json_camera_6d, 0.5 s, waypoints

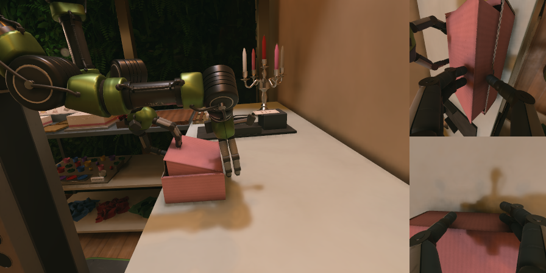R 69 71 621, 20 89 41, 9 40 -91, 77, tips 0 -47 145, 12 47 147, -12 47 146. L -100 34 649, 68 70 20, -73 64 24, 33, tips 0 24 144, 12 -27 147, -12 -27 147. Base. Camera 331, -8 -95 -31
{"right": {"position": [0.069, 0.071, 0.621], "rotation": [0.976, -0.216, -0.002, 0.086, 0.398, -0.913], "gripper": 0.077, "thumb": [0.000, -0.047, 0.145], "index": [0.012, 0.047, 0.147], "middle": [-0.012, 0.047, 0.146]}, "left": {"position": [-0.100, 0.034, 0.649], "rotation": [-0.034, 0.309, -0.951, -0.729, 0.643, 0.235], "gripper": 0.033, "thumb": [0.000, 0.024, 0.144], "index": [0.012, -0.027, 0.147], "middle": [-0.012, -0.027, 0.147]}, "base": [0.000, 0.000, 0.000]}

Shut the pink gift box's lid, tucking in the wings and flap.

{"right": {"position": [0.070, 0.071, 0.621], "rotation": [0.976, -0.217, -0.003, 0.086, 0.398, -0.913], "gripper": 0.085, "thumb": [0.000, -0.052, 0.145], "index": [0.012, 0.051, 0.147], "middle": [-0.012, 0.051, 0.146]}, "left": {"position": [-0.105, 0.068, 0.660], "rotation": [-0.035, 0.312, -0.949, -0.735, 0.636, 0.236], "gripper": 0.039, "thumb": [0.000, 0.028, 0.144], "index": [0.012, -0.029, 0.146], "middle": [-0.012, -0.029, 0.146]}, "base": [0.000, 0.000, 0.000]}
